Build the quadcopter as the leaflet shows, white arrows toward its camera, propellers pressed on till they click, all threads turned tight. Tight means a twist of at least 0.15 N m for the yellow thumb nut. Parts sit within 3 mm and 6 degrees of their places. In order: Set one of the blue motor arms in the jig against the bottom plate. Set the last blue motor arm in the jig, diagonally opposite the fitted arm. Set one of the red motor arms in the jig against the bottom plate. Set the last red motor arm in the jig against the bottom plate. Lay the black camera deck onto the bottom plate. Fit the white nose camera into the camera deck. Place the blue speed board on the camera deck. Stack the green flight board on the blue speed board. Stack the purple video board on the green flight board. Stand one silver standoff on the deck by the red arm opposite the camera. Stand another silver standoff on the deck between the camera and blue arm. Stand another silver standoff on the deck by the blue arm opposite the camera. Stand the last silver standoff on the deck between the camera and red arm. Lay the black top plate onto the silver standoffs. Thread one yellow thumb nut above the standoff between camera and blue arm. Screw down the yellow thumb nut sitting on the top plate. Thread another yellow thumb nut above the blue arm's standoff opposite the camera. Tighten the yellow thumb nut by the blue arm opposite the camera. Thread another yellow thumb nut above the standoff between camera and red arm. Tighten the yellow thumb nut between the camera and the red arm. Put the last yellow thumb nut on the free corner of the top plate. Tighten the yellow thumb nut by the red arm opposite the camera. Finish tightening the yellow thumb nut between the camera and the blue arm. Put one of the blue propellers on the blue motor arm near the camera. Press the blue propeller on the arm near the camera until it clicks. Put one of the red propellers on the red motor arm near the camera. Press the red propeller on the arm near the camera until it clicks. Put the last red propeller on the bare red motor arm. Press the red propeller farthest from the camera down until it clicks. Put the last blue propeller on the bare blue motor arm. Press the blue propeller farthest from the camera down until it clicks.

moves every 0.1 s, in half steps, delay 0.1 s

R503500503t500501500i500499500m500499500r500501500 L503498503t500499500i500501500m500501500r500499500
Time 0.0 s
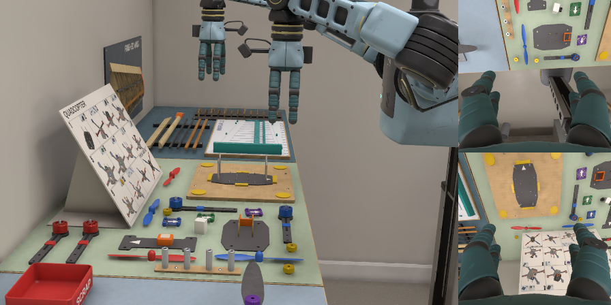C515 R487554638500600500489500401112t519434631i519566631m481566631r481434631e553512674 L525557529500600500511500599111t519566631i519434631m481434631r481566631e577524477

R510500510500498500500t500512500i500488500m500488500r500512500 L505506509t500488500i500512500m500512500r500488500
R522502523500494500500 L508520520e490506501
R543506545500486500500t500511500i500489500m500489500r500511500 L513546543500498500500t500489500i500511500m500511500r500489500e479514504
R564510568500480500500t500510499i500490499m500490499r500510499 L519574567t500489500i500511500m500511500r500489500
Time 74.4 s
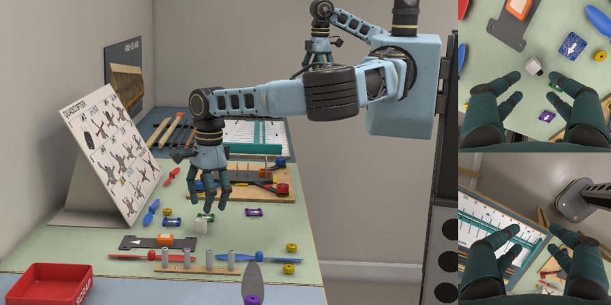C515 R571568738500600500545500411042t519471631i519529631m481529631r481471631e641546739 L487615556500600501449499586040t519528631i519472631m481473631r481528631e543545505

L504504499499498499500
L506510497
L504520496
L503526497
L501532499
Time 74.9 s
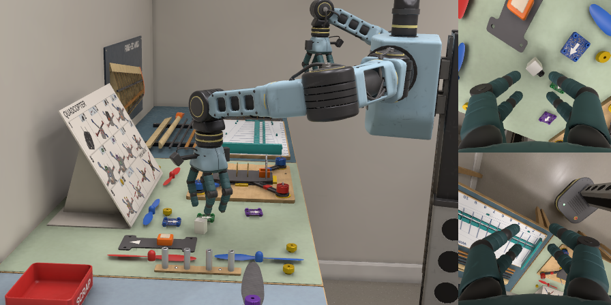C515 R571568738500600500545500411042t519471631i519529631m481529631r481471631e641546739 L488617556500600500448500585040t519528631i519472631m481473631r481528631e543546505

L501534499e490498504
L501532499
L501526499
L503516500
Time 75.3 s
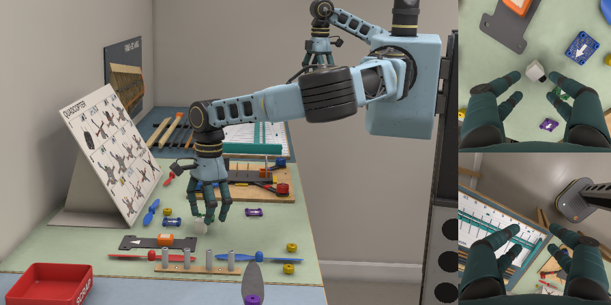C515 R571568738500600500545500411042t519471631i519529631m481529631r481471631e641546739 L488622556501600500448500585040t519528631i519472631m481473631r481528631e542546506

hold
hold
hold
Lt500495501i500506500m500507500r500495501
Lt500489501i500512500m500513500r500488501
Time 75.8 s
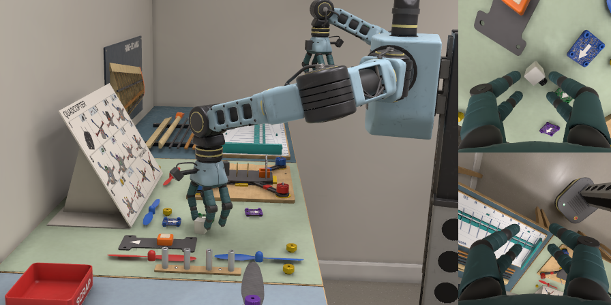C515 R571568738500600500545500411042t519471631i519529631m481529631r481471631e641546739 L488624556500600500448500585040t519528631i519472631m481473631r481528631e541546506

Lt500488500i500512500m500513500r500488500
Lt500487500i500513500m500512500r500487500
Lt500497498i500505498m500503498r500497498
Lt500494497i500512495m500506496r500494496
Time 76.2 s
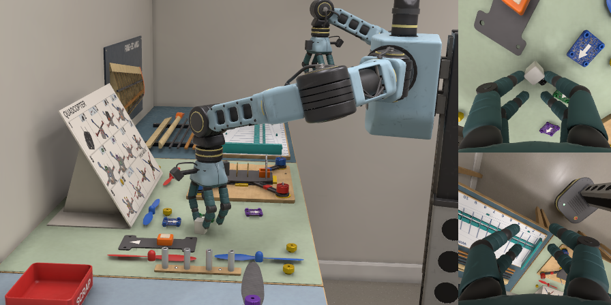C515 R571568738500600500545500411042t519471631i519529631m481529631r481471631e641546739 L488624556500600500448500585025t519520633i519478633m481486632r481515631e541546506

Lt500490495i500518492m500510494r500490494
Li500518493m500511495r500489495
Lt500487496i500519493m500509496r500491496
Lm500505498r500495498
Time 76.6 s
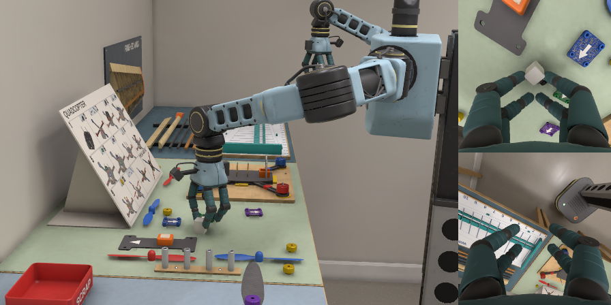C515 R571568738500600500545500411042t519471631i519529631m481529631r481471631e641546739 L488624556500600500448500585024t519520631i519479631m481494627r481507627e541546506

Lt500488496
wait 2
L504486504500502500500
L508472514500506500500
L523454545500520500500
L539444579500536500500
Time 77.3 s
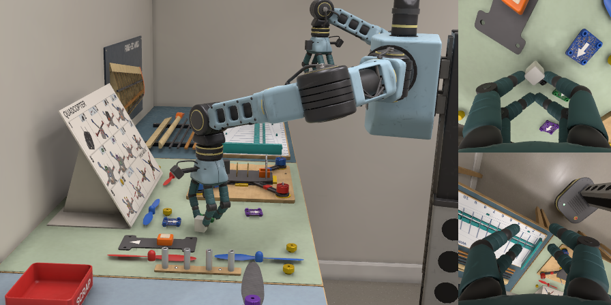C515 R571568738500600500545500411042t519471631i519529631m481529631r481471631e641546739 L489621557500600500450500586024t519520631i519479631m481494627r481507627e541545506

L552440610500552500500
L560442631499560499500
L565442642499564499500
L568442645500566497500e430470574
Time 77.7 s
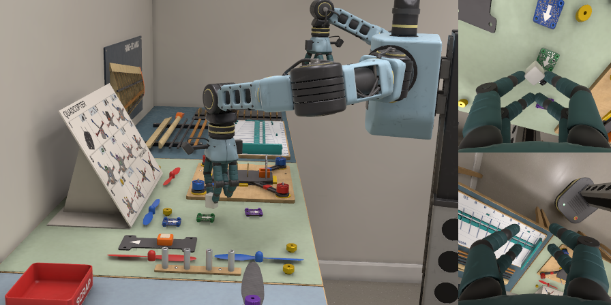C515 R571568738500600500545500411042t519471631i519529631m481529631r481471631e641546739 L497612575500600499476501597024t519520631i519479631m481494627r481507627e534543513

L569442644500568497500
L569442644500568497500
L569442644500566497500
L571442645501566499500
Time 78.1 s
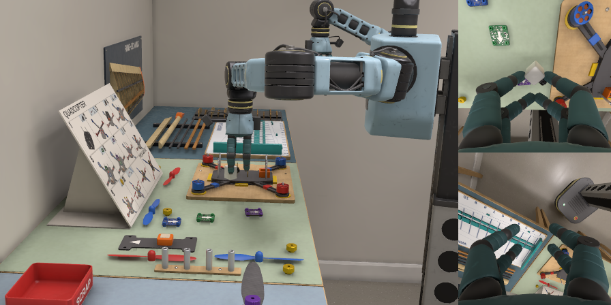C515 R571568738500600500545500411042t519471631i519529631m481529631r481471631e641546739 L508602599500600498514502599024t519520631i519479631m481494627r481507627e522538529

L569442646501566499500
L569444646501566499500
L568458642500566497500e474474645
L564478632500562497500
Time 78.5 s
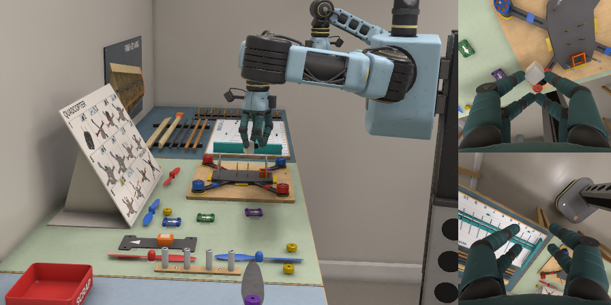C515 R571569738500600500545500411042t519471631i519529631m481529631r481471631e641546739 L519593624500600497550503587024t519520631i519479631m481494627r481507627e515533552

L551518603501548499500
L536558570501534499500
L520588536
L508600514
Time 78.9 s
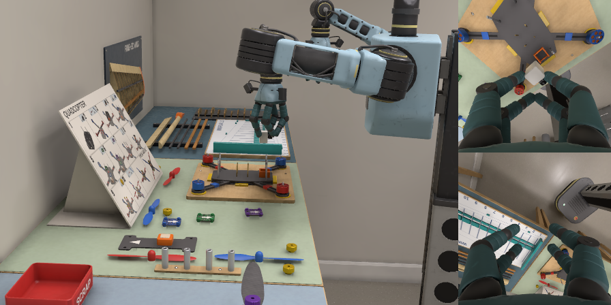C515 R571569738500600500545500411042t519471631i519529631m481529631r481471631e641546739 L527597640500600496571503570024t519520631i519479631m481494627r481507627e514536568

L503590503
L501568499503500500500
L503540497
hold
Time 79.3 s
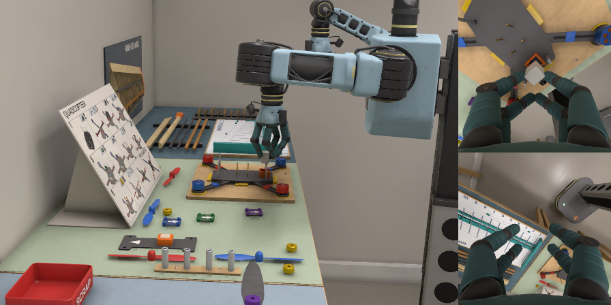C515 R571569738500600500545500411042t519471631i519529631m481529631r481471631e641546739 L527611642501600497573502569024t519520631i519479631m481494627r481507627e514542569

hold
L500500497
hold
hold
hold
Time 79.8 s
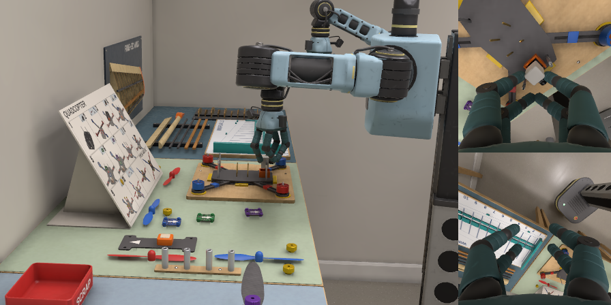C515 R571569738500600500545500411042t519471631i519529631m481529631r481471631e641546739 L527612642500600497573502569024t519520631i519479631m481494627r481507627e514542569

L501502499
L501506499500498500500
L501512499
L501516499
L501520499
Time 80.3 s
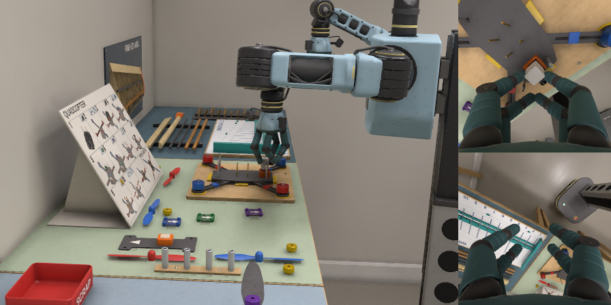C515 R571569738500600500545500411042t519471631i519529631m481529631r481471631e641546739 L527614642501600497572502569024t519520631i519479631m481494627r481507627e514543570

L501522499
L502522496
L502520496
L500514497
